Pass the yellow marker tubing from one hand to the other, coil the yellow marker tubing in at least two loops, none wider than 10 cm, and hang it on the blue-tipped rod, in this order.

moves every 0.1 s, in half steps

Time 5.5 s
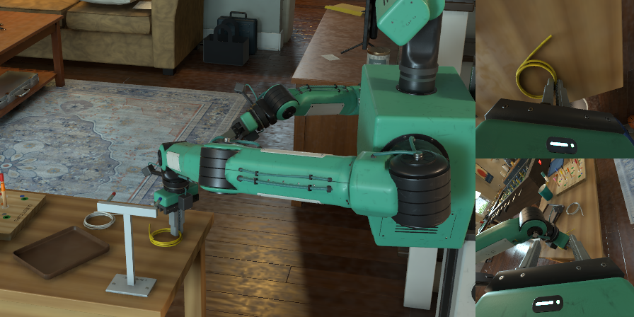C523 R482693716417547471495547588060e603684784 L461745700499600501570500572003e494660617

hold
hold
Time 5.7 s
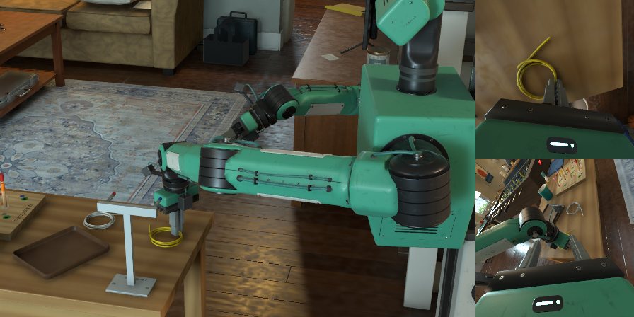C523 R482693716417547471495547588060e603684784 L461745700498600501570500572003e494659617

L503490497
L503478497
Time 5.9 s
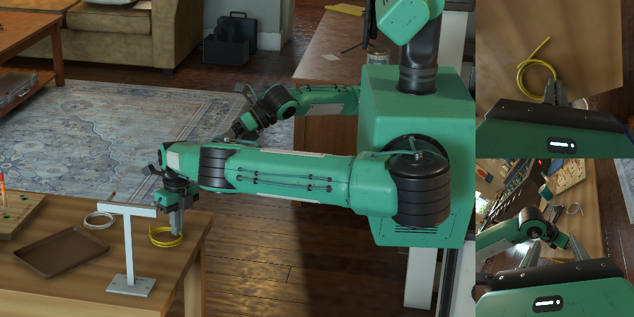C523 R482693716417547471495547588060e603684784 L461744700498600501570500572003e494659617

L500458497
L501442499500498500500
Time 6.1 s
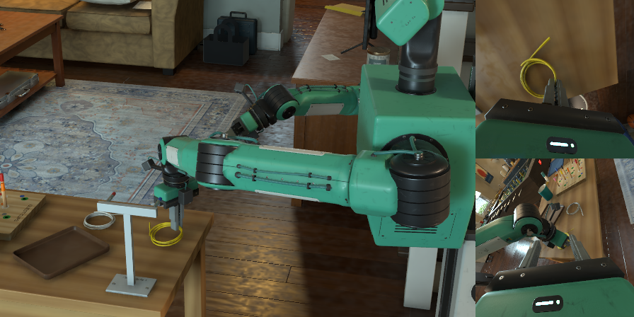C523 R482693716417547471495547588060e603684784 L461740700498600501570500572003e493657616

L501434499501496499500
L503432503501492499500
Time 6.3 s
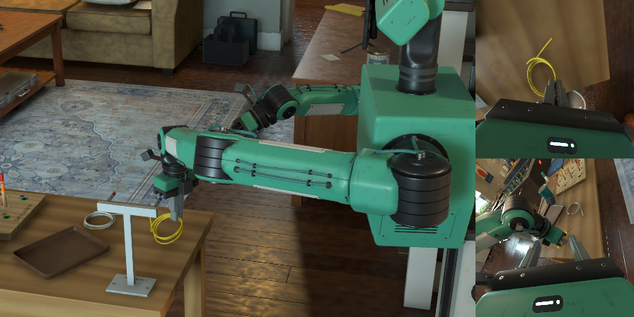C523 R482693716417547471495547588060e603684784 L461733700499600502568500573003e492652615

L503434508504484499500
L504438516507476499500
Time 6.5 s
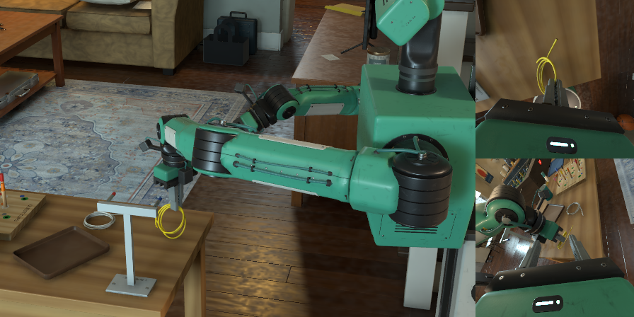C523 R482693716417547471495547588060e603684784 L462726701499600503563498577003e492649614

L504442518508470497500
L504444521510466496500e504470510
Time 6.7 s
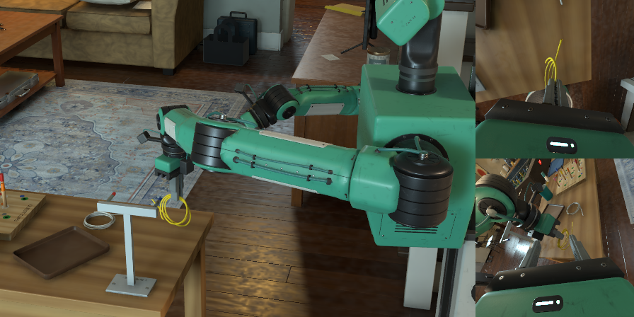C523 R482693716417547471495547588060e603684784 L462720704499600506554495584003e492646614

L504442524510464496500e506472511
L504444524510464496500e506478508
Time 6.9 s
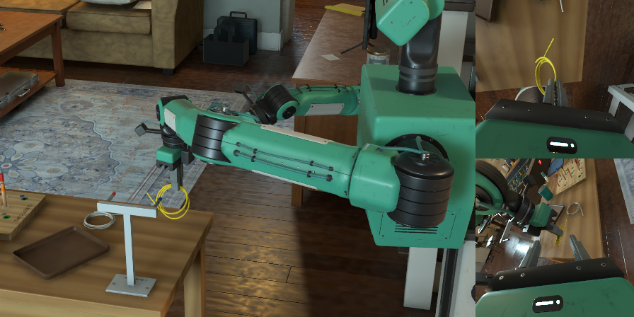C523 R482692716417547471495547588060e603684784 L462714707500600510542491590003e492642615

L504444524510464496500e507476507
L504444524510464496500e507478510
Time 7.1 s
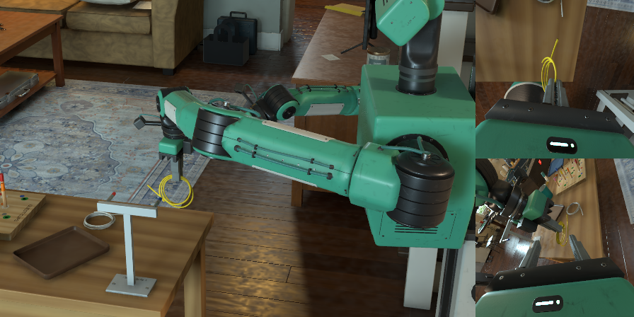C523 R482693716417547471495547588060e603684784 L462709709500599513530487595003e492639615

L503442523510464496500
L503444523510464496500
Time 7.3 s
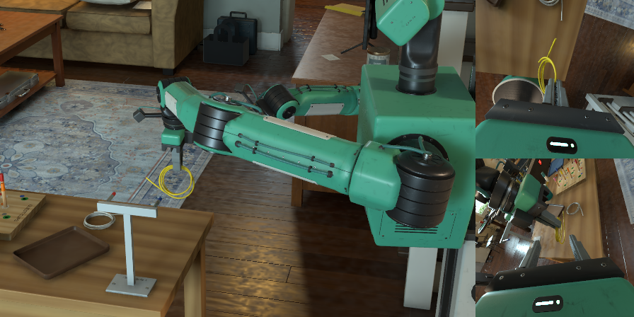C523 R482693716417547471495547588060e603684784 L462703712499599517516484597003e493636615

L503446523511466497500
L503452520508470497500
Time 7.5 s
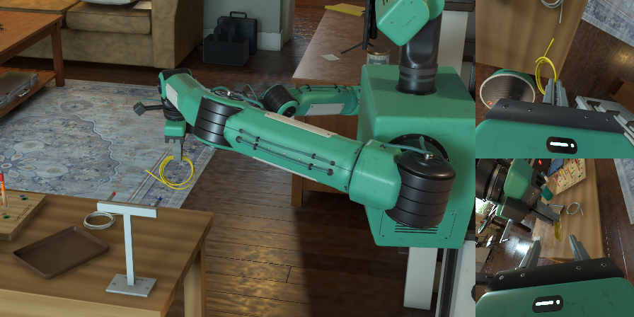C523 R482693716417547471495547588060e603684784 L462698715498598520504480598003e494634616

L503462514507478499500
L503476508504486499500
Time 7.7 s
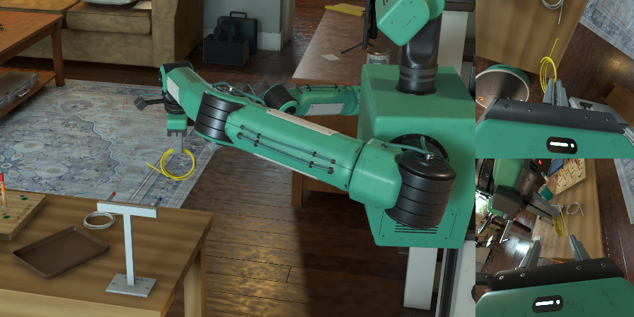C523 R482693716417547471495547588060e603684784 L463694716497598522497478598003e494632616

L501488501503492500500
hold
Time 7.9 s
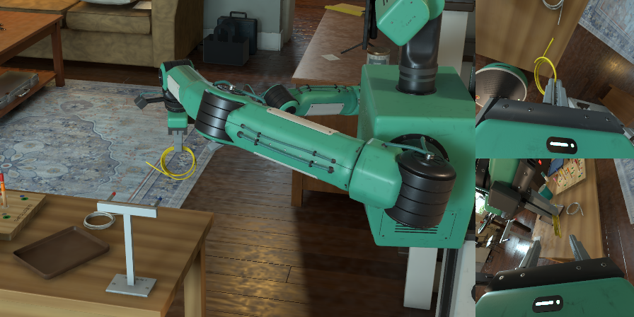C523 R482693716417547471495547588060e603684784 L463693717497597522495477597003e494631616

hold
L503498497
